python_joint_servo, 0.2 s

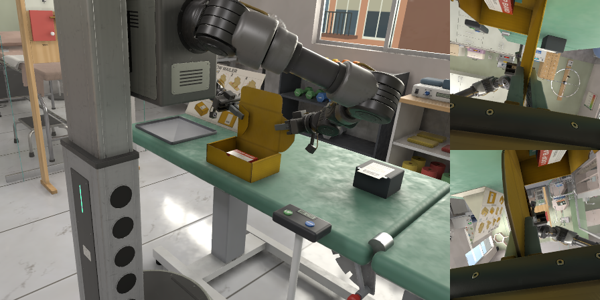R joints 61 46 -92 95 -18 30 49, 501 -111 167, 1 94 -34, -100 1 0, 2. L joints 63 41 -96 93 -15 28 51, 501 69 166, -3 -94 -34, 100 -3 0, 6. Torso joints 730. Base. Camera -526 -882 564, 66 66 -36, 72 -69 5
right.servo_j([1.066, 0.810, -1.605, 1.651, -0.314, 0.521, 0.862])
right.gripper.move(0.002)
left.servo_j([1.107, 0.717, -1.674, 1.631, -0.263, 0.492, 0.892])
left.gripper.move(0.006)
torso.move(0.730)
base.move(0.000, 0.000, 0.000)

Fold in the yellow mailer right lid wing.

right.servo_j([1.067, 0.814, -1.604, 1.655, -0.316, 0.522, 0.862])
right.gripper.move(0.028)
left.servo_j([1.102, 0.716, -1.672, 1.634, -0.259, 0.479, 0.896])
left.gripper.move(0.000)
